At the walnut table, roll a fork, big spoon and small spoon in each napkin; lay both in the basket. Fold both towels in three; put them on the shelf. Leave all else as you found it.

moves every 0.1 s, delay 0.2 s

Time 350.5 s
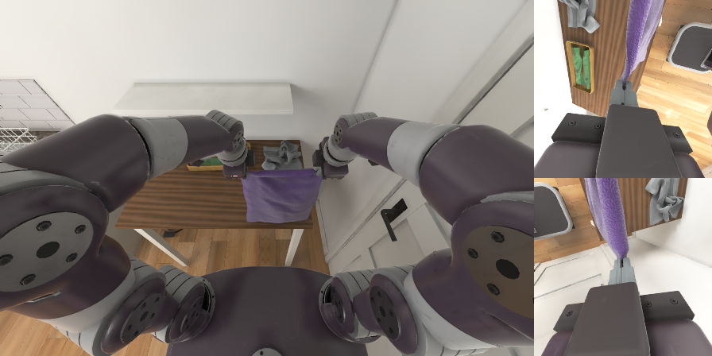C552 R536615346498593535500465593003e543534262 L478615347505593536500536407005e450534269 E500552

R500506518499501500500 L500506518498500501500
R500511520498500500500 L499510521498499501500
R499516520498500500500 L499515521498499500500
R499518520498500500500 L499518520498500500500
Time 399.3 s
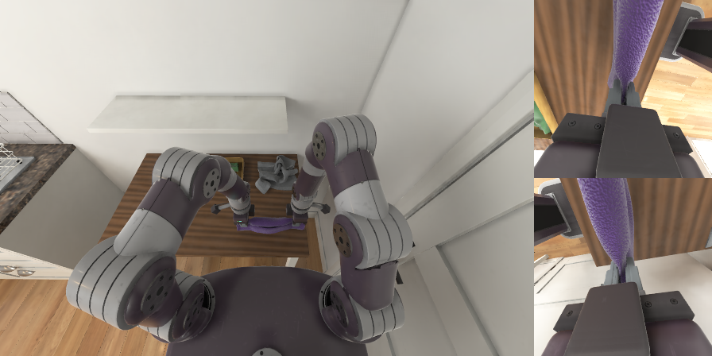C552 R525686338500600500501500600014e530562320 L474685339500600500499500400012e462568305 E500552

L500499499
hold
L500499500
R500500502 L500499502
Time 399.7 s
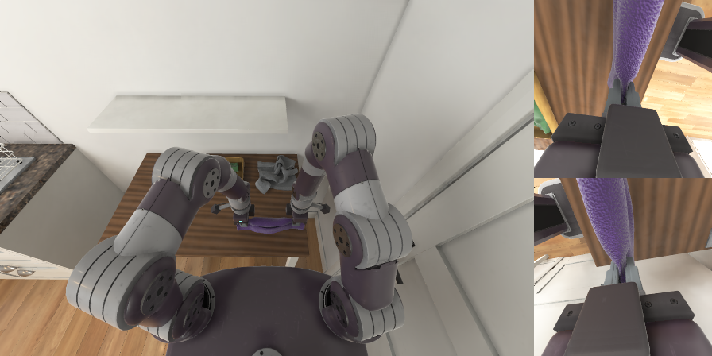C552 R525686338500600500501500600014e530562320 L474685339500600500499500400012e463568305 E500552

R500500505 L500500505
R500500510 L499500510
R500500514 L499501514
R501500516 L500501517
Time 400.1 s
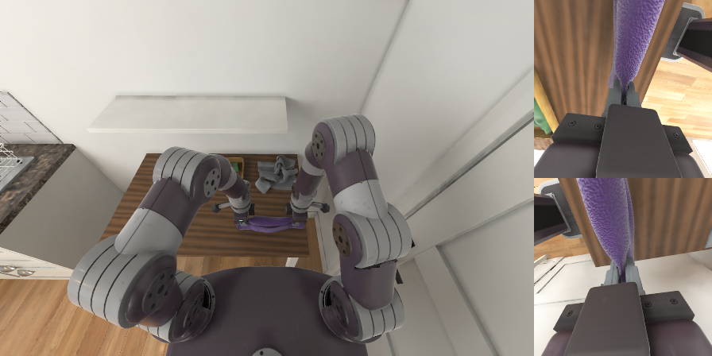C552 R525687340500600500501500600014e530562320 L474685341500600500499500400012e463568306 E500552

R501500518 L500501518
R500501518 L500500519
R500501518 L499501518499499500500
R500503517 L499504517
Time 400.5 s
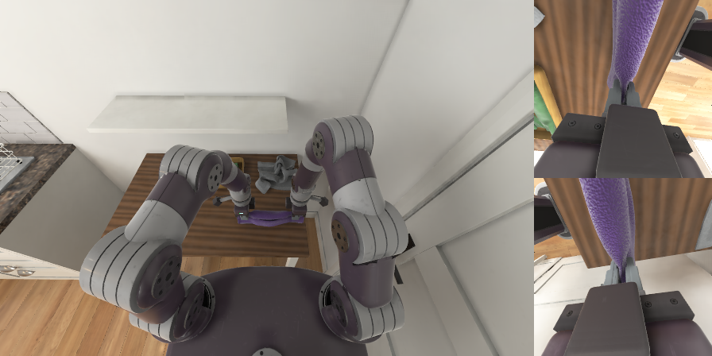C552 R525687347500600499501501600014e531564323 L474686348500600500499500400012e463571310 E500552

R500507515 L500507515
R500511512 L500511512
R501513507 L500513507
R500513500501500500500 L500514500501500500500
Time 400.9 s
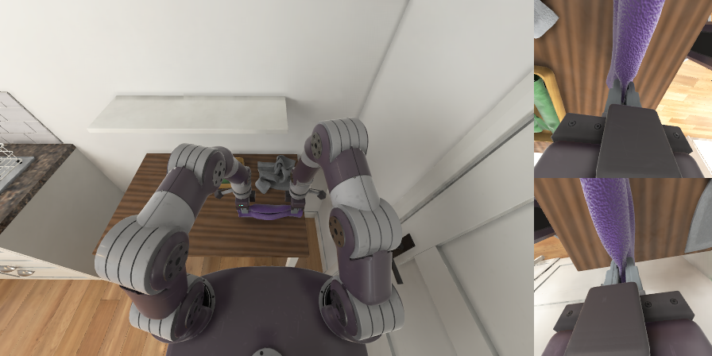C552 R525689354500600499501501600014e531568326 L474688356500600499500499400012e463575316 E500552

R500513494502500500500 L500513493
R500512488 L499512487502500500500
R500511484501501500500 L499511484
R500511483502501500500 L500510484501500499500
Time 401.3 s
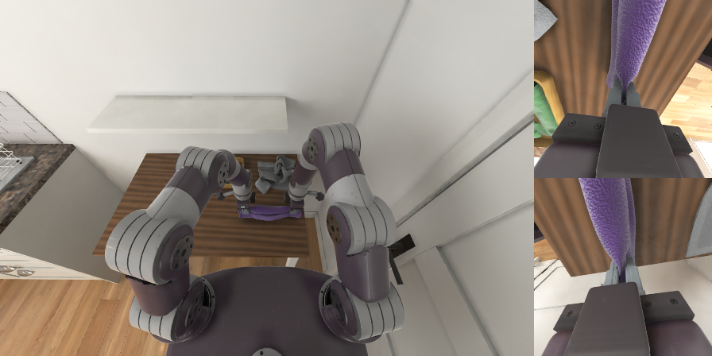C552 R525695355500600501501499600014e530573329 L474694357500600500500500400012e463580318 E500552

R500511483502500501500 L500511483502500499500
R500510483502500501500 L500510482
R500510483502500500500 L500509482502500499500
R499509485503500500500 L500509485503500499500
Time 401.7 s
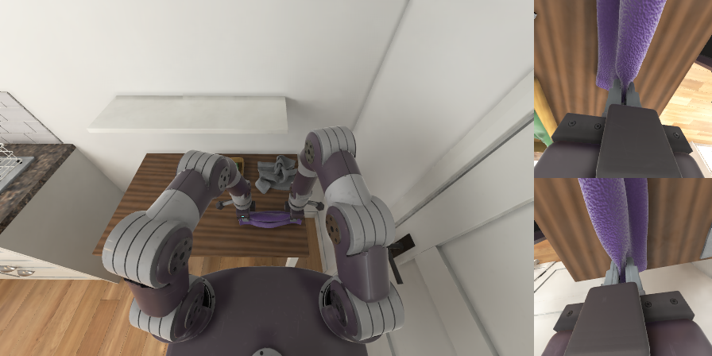C552 R525701349499600503501497600014e529576330 L473700350501600503500503400012e464581317 E500552

R499509488503500501500 L500509488503500499500
R500510494503500501500 L500510494503500499500
R501511500503500501500 L500511500503500499500
R501509502503500500500 L500509503
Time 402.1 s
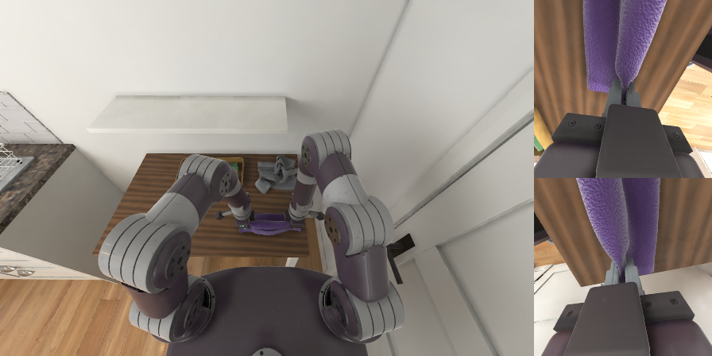C552 R525705343498600507501493600013e528579330 L474704344502600506500506400011e464583315 E500552

R500506502 L500506502502500500500
hold
hold
R500500500501500500510 L500499499500500500510
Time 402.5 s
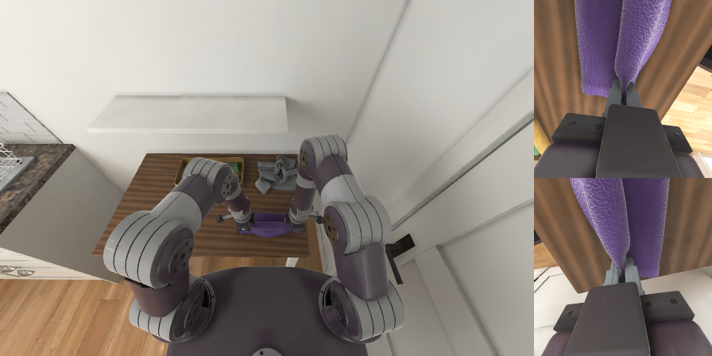C552 R525709343498599510501490600013e528583332 L474708345503600509500509400011e465586316 E500552

R500501499501500500508 L500500499
R500503497 L499502497
R500502496 L499503496500500500497
R500501497 L500504497
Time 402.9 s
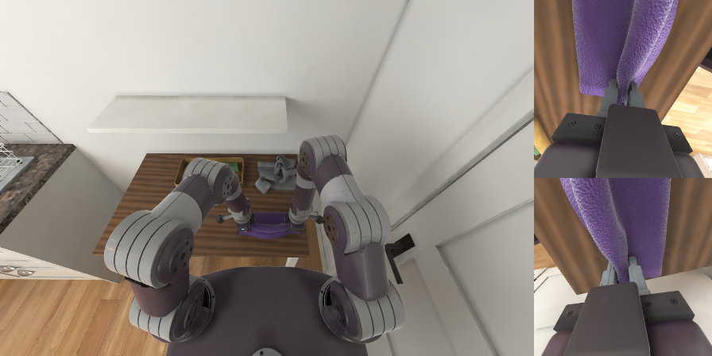C552 R525710343498599511501489599022e528583332 L474709345503600510500510400022e465586316 E500552

hold
L500501500
L500501500
R500501499500500500506 L500501499501500500508
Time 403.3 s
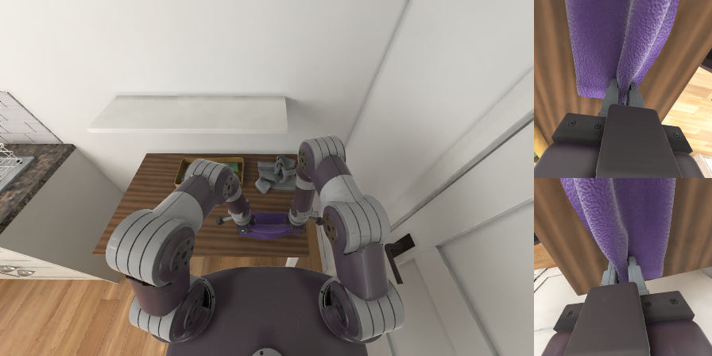C552 R525711343498599511501489599021e527584332 L473710344503600509500509400019e465587317 E500552

L500500498
R500500497500500501505 L500500497500500500505
R500500496 L500500496
R500500496500500500506 L500500496500500500506
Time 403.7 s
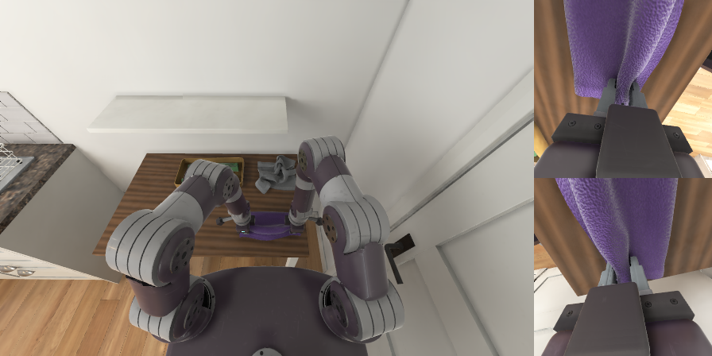C552 R525711342498599511501489599032e527584332 L473710344503599510500510401033e465588316 E500552

R500500495 L500499495
R500500496500500500506 L500500495500500500506
R500499496 L500501496
R500500496500500500506 L500501496500500500506
